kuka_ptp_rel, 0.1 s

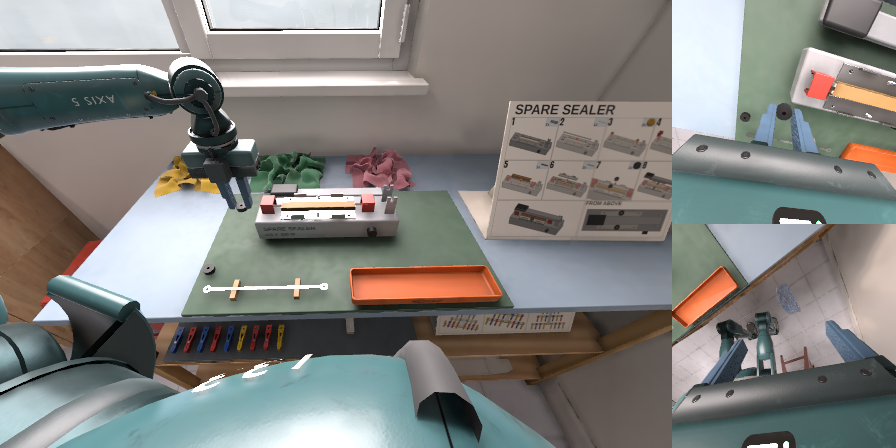R joints 143 70 -107 109 -61 115 -137, 337 -341 305, 0 1 -100, 0 -100 -1, 110. L joints 126 68 -122 114 -78 86 63, 402 323 127, 2 0 -100, 36 -93 0, 22. Torso joints 246. Base. Head 18 45. Camera 107 25 436, 67 22 -71, 31 -95 0

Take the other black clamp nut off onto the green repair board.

L: PTP_REL {A1 -1.40, A2 3.80, A3 -0.13, A4 1.63, A5 -2.52, A6 0.02, A7 -13.00}
L: GRIP(0.0)
